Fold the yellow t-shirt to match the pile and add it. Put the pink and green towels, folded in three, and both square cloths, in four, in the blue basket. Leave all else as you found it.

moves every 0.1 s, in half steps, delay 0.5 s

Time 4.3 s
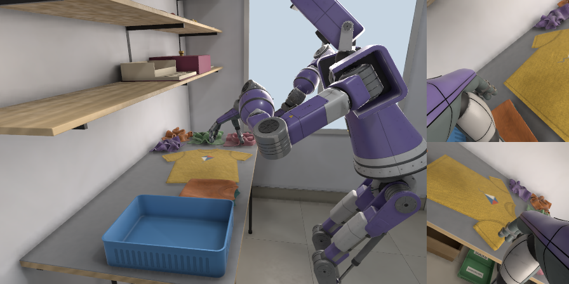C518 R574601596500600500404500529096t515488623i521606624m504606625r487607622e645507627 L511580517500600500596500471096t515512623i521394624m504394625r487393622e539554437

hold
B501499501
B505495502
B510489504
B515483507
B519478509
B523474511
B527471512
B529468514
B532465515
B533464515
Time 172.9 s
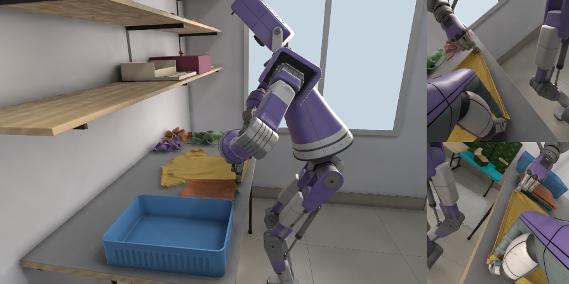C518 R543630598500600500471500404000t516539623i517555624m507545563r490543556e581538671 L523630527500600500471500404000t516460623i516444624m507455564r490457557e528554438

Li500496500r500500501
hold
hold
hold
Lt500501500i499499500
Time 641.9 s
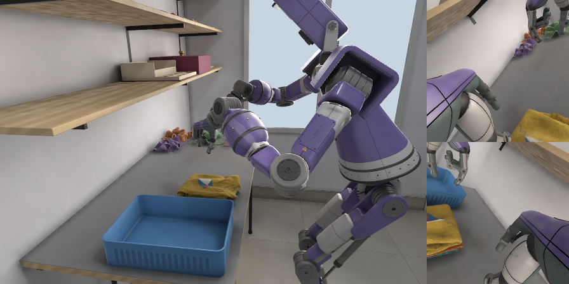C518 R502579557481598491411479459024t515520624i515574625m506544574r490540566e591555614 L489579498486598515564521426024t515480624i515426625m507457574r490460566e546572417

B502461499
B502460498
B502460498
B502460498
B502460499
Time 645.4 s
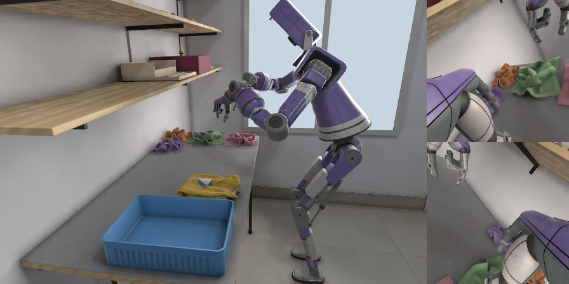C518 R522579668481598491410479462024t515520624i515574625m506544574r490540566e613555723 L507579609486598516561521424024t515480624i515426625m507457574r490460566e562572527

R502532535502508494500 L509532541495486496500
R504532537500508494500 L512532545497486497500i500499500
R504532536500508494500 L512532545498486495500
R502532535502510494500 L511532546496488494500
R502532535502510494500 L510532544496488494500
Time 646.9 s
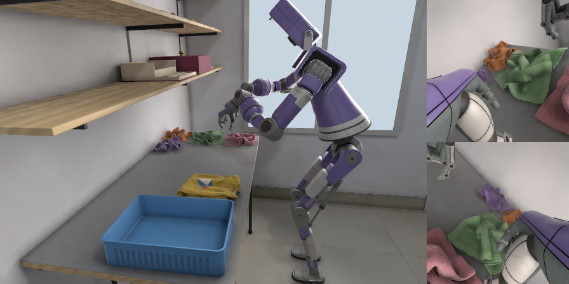C518 R524603694495600498402495481026t515518624i515576625m506544574r490540566e621555725 L515603641496600504586505448026t515482624i515424625m507457574r490460566e564584561

R500506506501502498500 L503506510500498500500
R501500498
hold
R500502500
R500510500500504500500 L501508503500498500500
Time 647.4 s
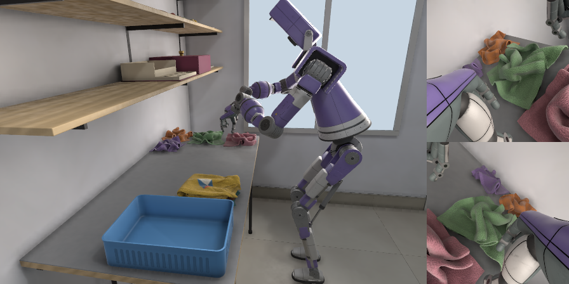C518 R525610702500600500401500487027t515518624i515576625m506544574r490540566e621556724 L518610651500600500591500458027t515482624i515424625m507457574r490460566e566585573

R501520498500506500500t500501500 L502520505500494500500
R503526497500506500500t500500501 L504528508500494500500
R503530497500506500500 L503532510500494500500
R503532497502508501500 L504532512500494500500
R503534497502508501500t500501499 L504534512500494500500t500499500
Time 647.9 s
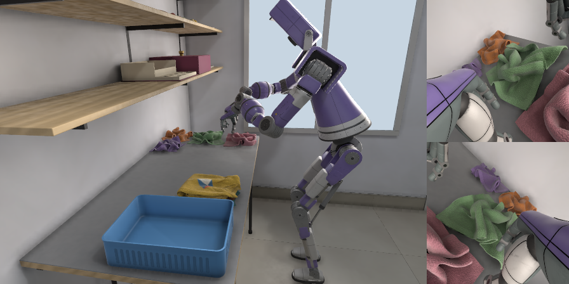C518 R525611702500600500401500488027t515517624i515576625m506544574r490540566e621557724 L518611651500600500591500458027t515482624i515424625m507457574r490460566e566585573

R501536496500508500500t500501499 L504534512500494500500t500500501
R501536496500508500500 L505534510499492502500
R501532496499506502500 L505532510499494502500e506502508
R503530499499506502500 L504532508500494500500t500500499i500501500e504500508
R503526499500508500500t500504500i500496500m500500499r500500499 L501526504500494500500e501498504
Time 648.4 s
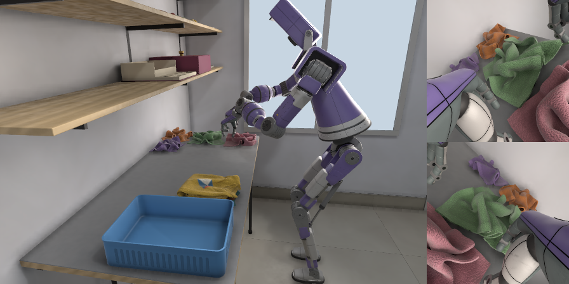C518 R526619701500600500400500495027t515518625i515576625m506544574r490540566e622561722 L519619654500600500593500464027t515482624i515424625m507457574r490460566e570587576

R501522498500508500500t500500501i500499500m500499500r500501500 L501522503500494500500e497498503
R501520498t500504500i500496500r500500499 L501518503e492496499
R500516500t500498500i500502500m500500501r500500501 L500516500500498500500e492496497
R500512500 L500512500e497498497
R500512500 L500512500
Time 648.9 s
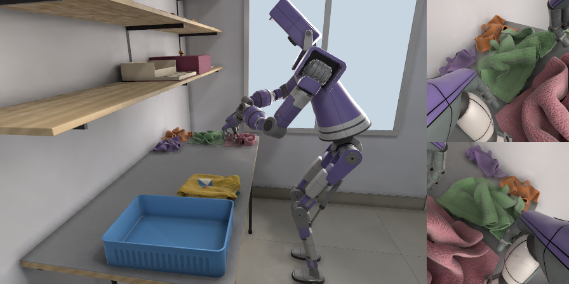C518 R526627701500600500400500501025t515519624i515575625m506544574r490540566e622565719 L519627656500600500595500469026t515482624i515425625m507457574r490460566e572587578

R500510500 L500510500
R500508500 L500508500
hold
hold
Rt500502500i500498500 Lt500498500i500502500
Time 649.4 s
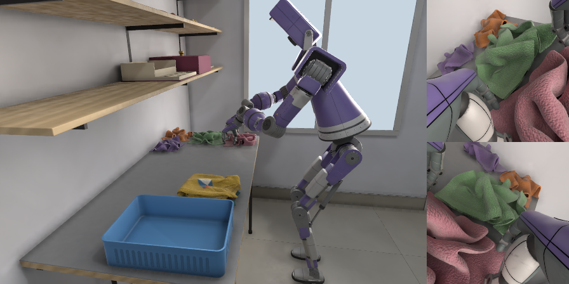C518 R526632700500600500400500503026t515519624i515575625m506543575r490540567e622567718 L520631656500600500596500471026t515482624i515425625m507457574r490460566e570586578

Rt500505500i500496500m500500499r500500499 Lt500496500i500504500
Rt501512498i501489498m500500497r500500497 Lt501488498i501512498m500500497r500500498
Rt502520496i502482496 Lt501481496i502519496r500500497
Rt502521495i502482496m500500497r500500497 Lt501481496i502519495m500500497r500500497
Rt501515496i501488497m500500497r500500497 Lt501485497i502513497m500500497r500500497
Rt501509498i501492499m500500497r500500497 Li501507498m500500497r500500497
Rt500506499i500495499m500500497r500500497 Lt500495500i500504500m500500497r500500497
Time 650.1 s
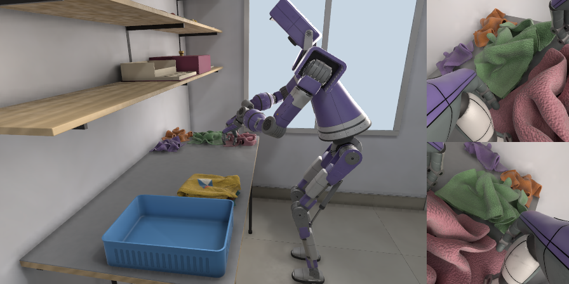C518 R526632700500600500400500504024t515519624i515574625m506544574r490540566e622567718 L520632656500600500596500471024t515481624i515426625m507457574r490460566e571587578

Ri501494499m500500497r500500497 Lm500500497r500500497
Rt500506499m500500497 Lt500497500i500504500m500500497r500499497
Rt501507499i501493499m500500497r500501497 Lm500500497
Rt501511497i501490496m500500497 Lt500499500i500502500m500500497r500499498
Rt501512497i501488496m500501498 Lt500497500i500503500m500499498r500499499
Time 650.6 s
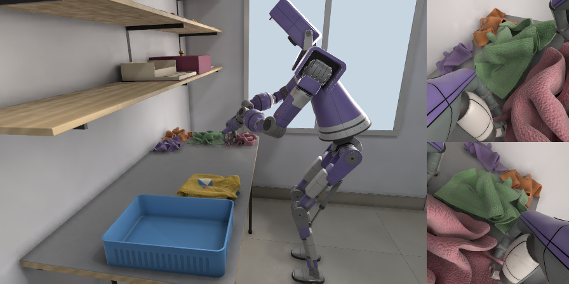C518 R526632700500600500400500503000t516537621i517558623m506544569r490540561e622568717 L520632656500600500596500471000t516462621i517444622m507457569r490460561e571587578

Rt501513496i502487495m500501498r500501499 Lt501490497i502509497r500498499
R499504502 Lt501487495i502513495
Rt501514495i502486495r500502499 Lt501486495i502514494m500499499
Ri502486495 Lt501486495
Lr500500499
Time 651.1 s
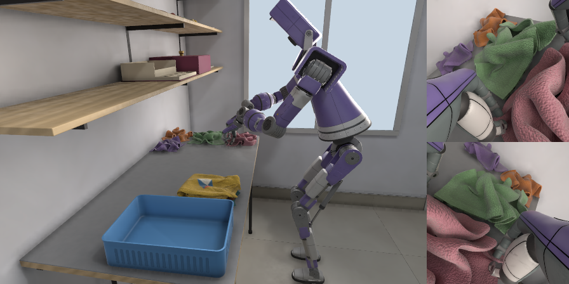C518 R526632700499600500400499503000t516538622i516557623m507544564r490541557e622568718 L520632656500600500596500471000t516463622i516444624m507456564r490459557e571587578

Ri503485494
Li503514494
hold
Rt501515495
Lt501486495
hold
Li501515494
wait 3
R500500500 L499496497t502485495
R500494500501500498500 L499490496
R501486498i502484494 L499484496i503516494
R501482498 L499480496
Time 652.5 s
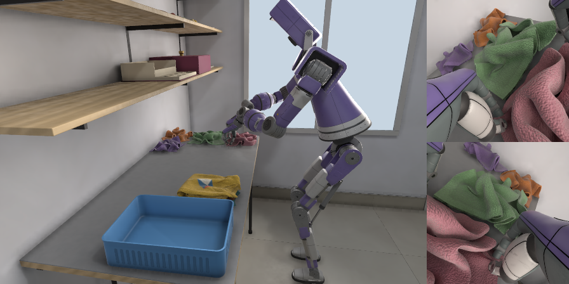C518 R526632700499600500400499504000t516539623i517557624m507545563r490543556e622567718 L520632656500600500596500471000t516461623i516445624m507455563r490457556e571587578

R501478498t501515494 L500476494t502485494
R503476499500498500500i502484493 L499476491t501484494i502517493
R503472497501498503500t501516494 L499472485501504503500i502517493
R505468493500498506500e512482515 L501468479502506505500
R508464488499498508500 L501464468504506508500t501483493
R511458487499498508500i502483493 L500458460504506508500
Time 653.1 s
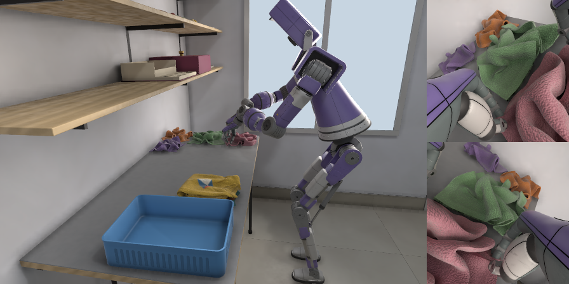C518 R527629700500600500400500503000t516539623i517557625m507545563r490543556e622566719 L520629655500600500596500471000t516461623i517445624m507455563r490457556e570587577

R514454486499498508500 L501452449504506508500e490498443
R514450484499498508500 L501450443504506508500e490494439
R515448482499498508500 L501448439502506507500
R516448480501498509500 L500446434502506507500
R517446481501498509500 L501446432504506508500
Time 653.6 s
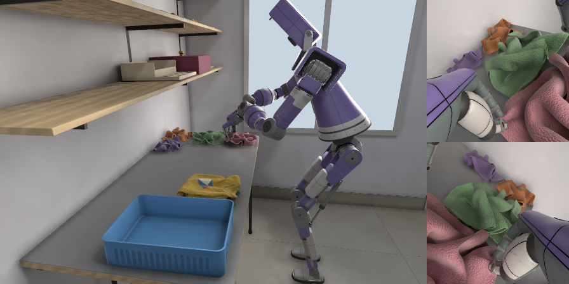C518 R528620698495600500400495502000t516540623i517557625m507545563r490543556e626562722 L519620649495600502594505468000t516461623i516445625m507455563r490457556e569588568

R517448481499498508500 L498450434504504508500
R516448480499498508500 L498450434503504510500
R516452480499498508500 L499452438501506509500e496478433
R514456484499498508500 L501456443502506507500
R512462485499498508500 L499460449504506508500
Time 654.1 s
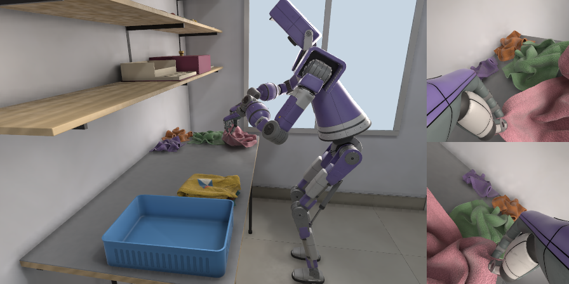C518 R532607694487599501401487500000t516540623i518557625m507545563r490543556e631556725 L519606634488599506592513463000t516461623i516445625m507455563r490457556e568586551

R511468487501498509500 L500468458504506508500
R510474489501498509500 L501474467502506507500
R504486495 L500486481
R501496498
hold
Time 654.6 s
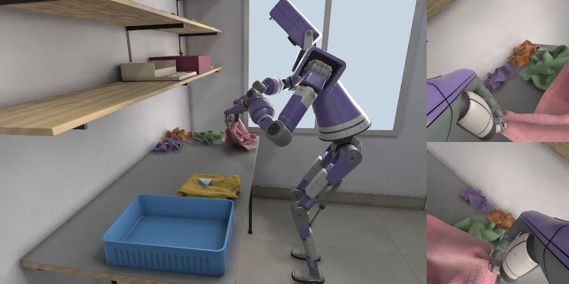C518 R535593689479598500402479499000t516540623i518557625m507545563r490543556e635550728 L519593617481598509589521459000t516461623i516445625m507455563r490457556e568581534

hold
hold
hold
hold
hold
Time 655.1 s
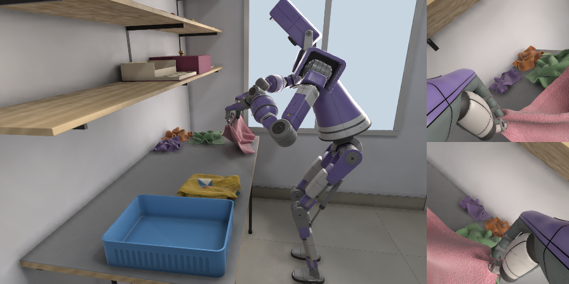C518 R537589687475597500403475498000t516540623i518557625m507545563r490543556e636548729 L519588611477597511586525456000t516461623i516445625m507455563r490457556e569579528

hold
hold
hold
hold
hold
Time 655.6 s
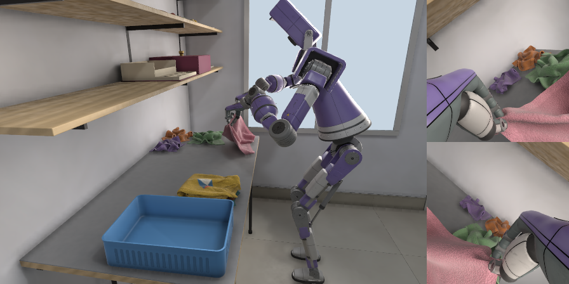C518 R537589687475597500403475498000t516540623i518557625m507545563r490543556e636548729 L519589611477597511586525456000t516461623i516445625m507455563r490457556e569579528

hold
hold
hold
hold
hold
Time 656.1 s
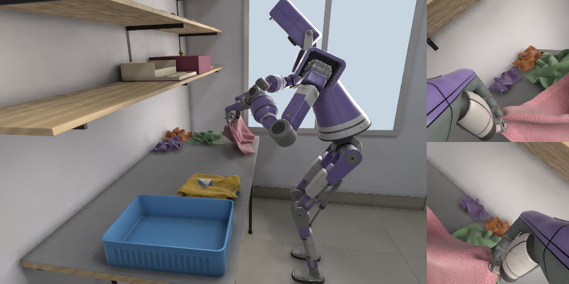C518 R537589687475597500403475498000t516540623i518557625m507545563r490543556e636548729 L519589611477597511586525456000t516461623i516445625m507455563r490457556e569579528

hold
hold
hold
hold
hold
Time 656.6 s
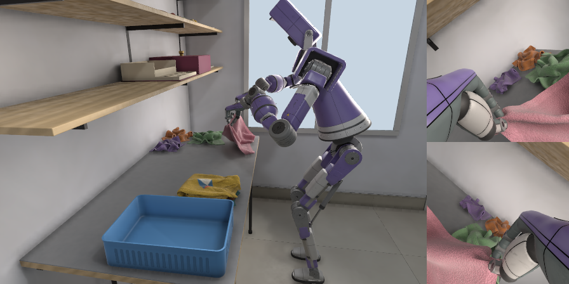C518 R537589687475597500403475498000t516540623i518557625m507545563r490543556e636548729 L519589611477597511586525456000t516461623i516445625m507455563r490457556e569579528

hold
B496503500
B491509501
L503498497502500501500 B485515501
B479521501
R501498498 B473526501
B470530502
B467532503
B465534503
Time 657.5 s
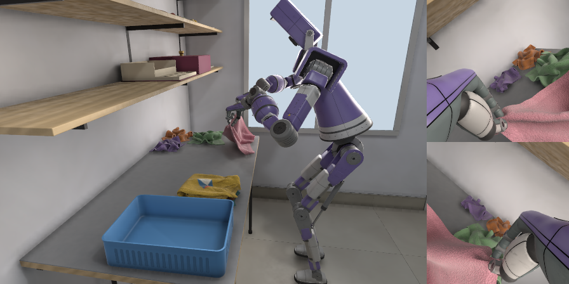C518 R539589683475597500403475497000t516540623i518557625m507545563r490543556e639548725 L521589608477597511586525456000t516461623i516445625m507455563r490457556e572579524

B464535502
B463537502
B464536502
B466534502
B468532502
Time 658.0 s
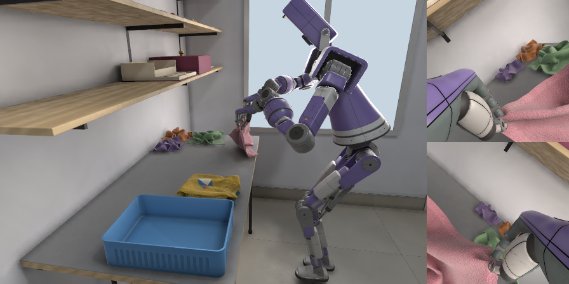C518 R551589663475597500403475497000t517540623i518557625m507545563r490543556e650548705 L534588587477597512587526457000t516461623i516445625m507455563r490457556e585579504

B471528502
B475524502
B480519502
B486514501
B492508500
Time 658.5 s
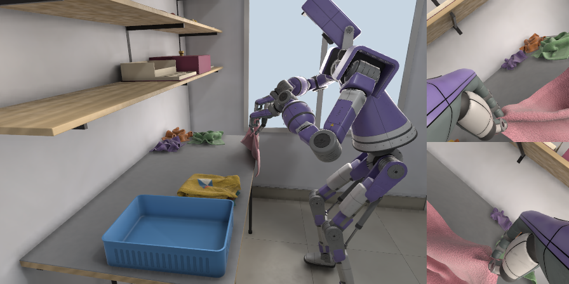C518 R564589640475597500403475496000t517540623i518557625m507545563r490543556e663548683 L548588564477597511587526458000t516461623i516445625m507455563r490457556e600579481

hold
hold
hold
hold
hold
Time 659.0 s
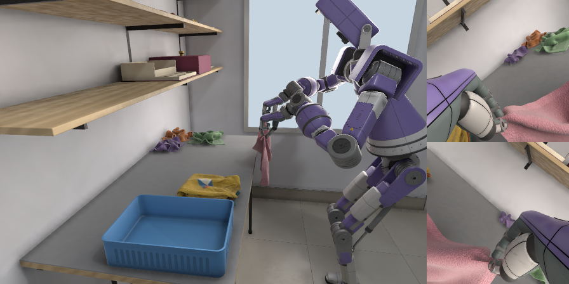C518 R571589628475597500403475496000t517540623i518557625m507545563r490543556e670548672 L556588552477597511587526458000t516461623i516445625m507455563r490457556e607579470

hold
hold
hold
hold
hold
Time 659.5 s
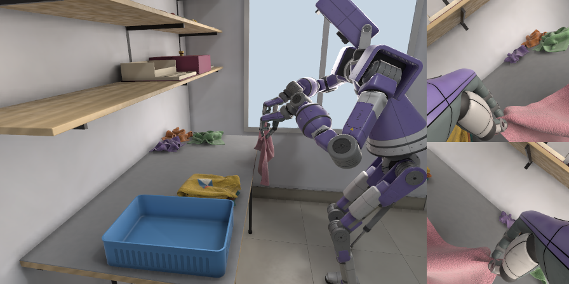C518 R571589628475597499403475496000t517540623i518557625m507545563r490543556e670548672 L555588552477597511587526458000t516461623i516445625m507455563r490457556e607579470

hold
hold
hold
hold
hold
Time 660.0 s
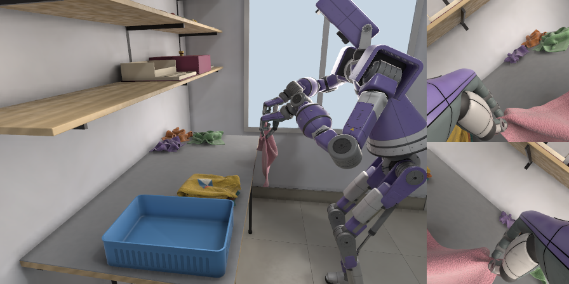C518 R571589628475597499403475496000t517540623i518557625m507545563r490543556e670548672 L555588552477597511587526458000t516461623i516445625m507455563r490457556e607579470

hold
hold
hold
hold
hold
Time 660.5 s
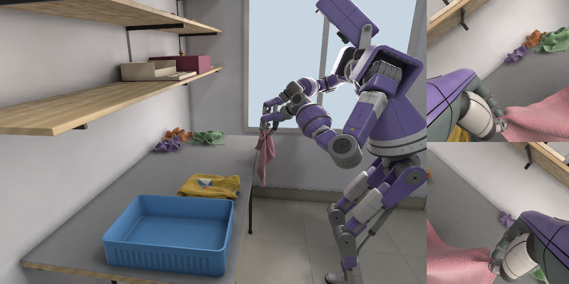C518 R571589628475597499403475496000t517540623i518557625m507545563r490543556e670548672 L555588552477597511587526458000t516461623i516445625m507455563r490457556e607579470

hold
hold
hold
hold
hold
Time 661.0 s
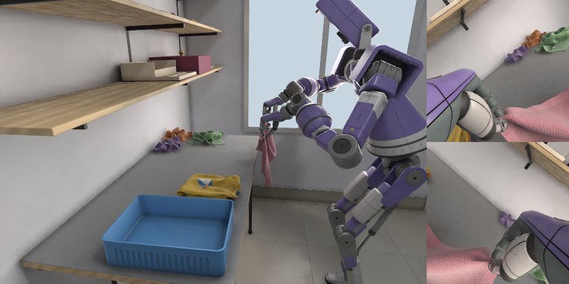C518 R571589628475597499403475496000t517540623i518557625m507545563r490543556e670548672 L555588552477597511587526458000t516461623i516445625m507455563r490457556e607579470

hold
hold
hold
hold
hold
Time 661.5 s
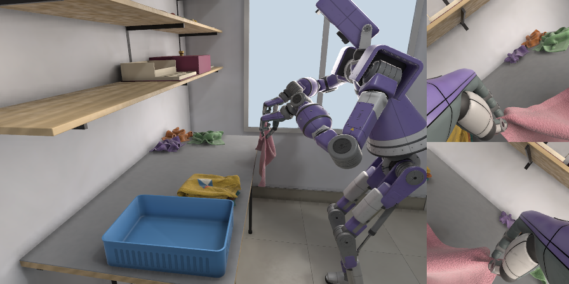C518 R571589628475597499403475496000t517540623i518557625m507545563r490543556e670548672 L555588552477597511587526458000t516461623i516445625m507455563r490457556e607579470

hold
hold
hold
hold
hold
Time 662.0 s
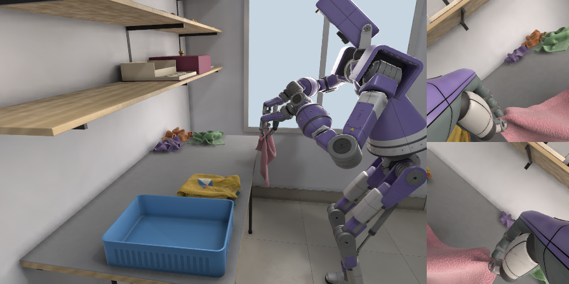C518 R571589628475597499403475496000t517540623i518557625m507545563r490543556e670548672 L555588552477597511587526458000t516461623i516445625m507455563r490457556e607579470

hold
hold
hold
hold
hold
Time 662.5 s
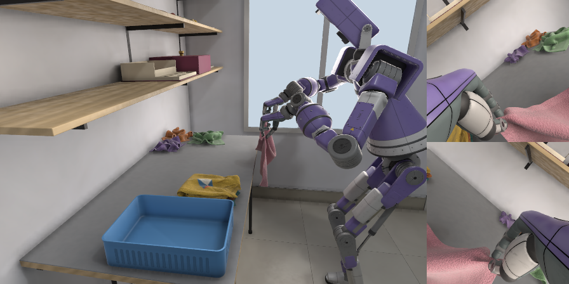C518 R571589628475597499403475496000t517540623i518557625m507545563r490543556e670548672 L555588552477597511587526458000t516461623i516445625m507455563r490457556e607579470

hold
hold
hold
hold
hold
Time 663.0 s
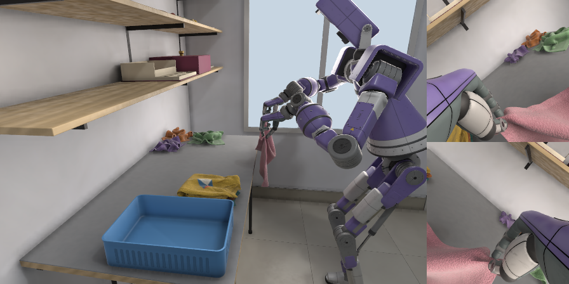C518 R571589628475597499403475496000t517540623i518557625m507545563r490543556e670548672 L555588552477597511587526458000t516461623i516445625m507455563r490457556e607579470

hold
hold
hold
hold
hold
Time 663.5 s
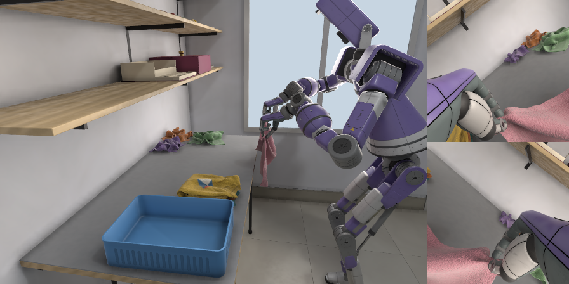C518 R571589628475597499403475496000t517540623i518557625m507545563r490543556e670548672 L555588552477597511587526458000t516461623i516445625m507455563r490457556e607579470

hold
hold
hold
hold
hold
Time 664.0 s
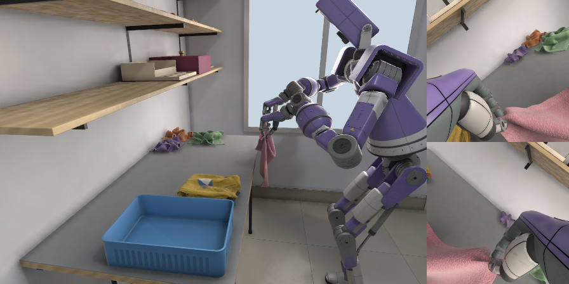C518 R571589628475597499403475496000t517540623i518557625m507545563r490543556e670548672 L555588552477597511587526458000t516461623i516445625m507455563r490457556e607579470

hold
hold
hold
hold
hold
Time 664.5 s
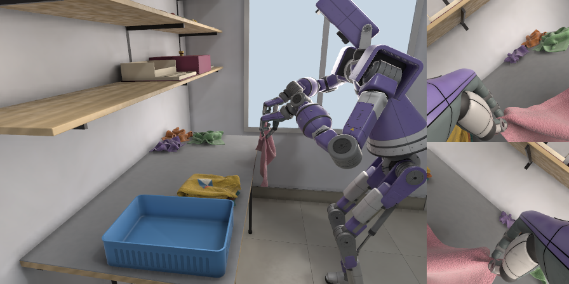C518 R571589628475597499403475496000t517540623i518557625m507545563r490543556e670548672 L555588552477597511587526458000t516461623i516445625m507455563r490457556e607579470

hold
hold
hold
hold
hold
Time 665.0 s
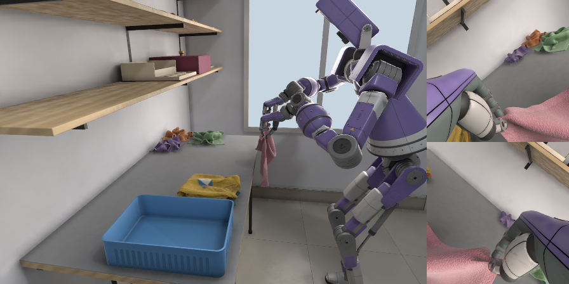C518 R571589628475597499403475496000t517540623i518557625m507545563r490543556e670548672 L555588552477597511587526458000t516461623i516445625m507455563r490457556e607579470

hold
hold
hold
hold
R498506499 L495506490
